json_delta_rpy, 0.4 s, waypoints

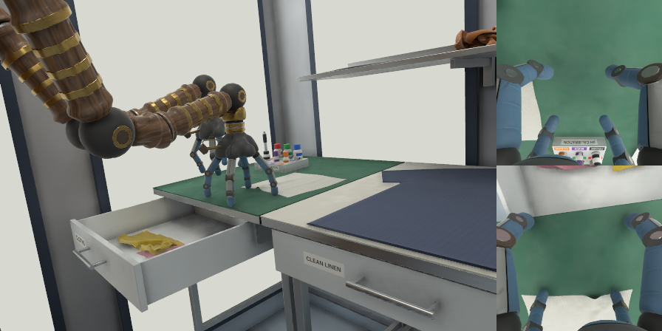R 647 -13 819, -3 1 -100, 79 61 -2, 190, tips 0 -104 179, 104 0 179, 0 105 179, -104 0 179. L 731 196 869, 11 0 -99, -70 71 -8, 119, tips 0 69 179, 69 0 179, 0 -69 179, -69 0 179. Base. Camera 1 -883 1083, 61 77 -17, 77 -63 -11

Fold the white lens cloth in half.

{"right": {"position": {"x": 0.1, "y": 0.8, "z": 12.1}, "rotation": {"roll": -0.1, "pitch": 0.5, "yaw": 0.2}, "grip": 0.85, "thumb": {"thumb_x": 0.0, "thumb_y": 10.9, "thumb_z": 2.1}, "index": {"index_x": -16.9, "index_y": 0.0, "index_z": 3.1}, "middle": {"middle_x": 0.1, "middle_y": -17.2, "middle_z": 3.4}, "ring": {"ring_x": 16.1, "ring_y": 0.2, "ring_z": 3.0}}, "left": {"position": {"x": 0.1, "y": 0.1, "z": 4.4}, "thumb": {"thumb_x": 0.0, "thumb_y": 0.3, "thumb_z": 0.0}, "index": {"index_x": 0.4, "index_y": 0.0, "index_z": 0.0}, "middle": {"middle_x": 0.0, "middle_y": -0.2, "middle_z": 0.0}, "ring": {"ring_x": -0.4, "ring_y": 0.0, "ring_z": 0.0}}, "base": {"forward": 0.0, "left": -0.1, "turn_left": 0.0}}
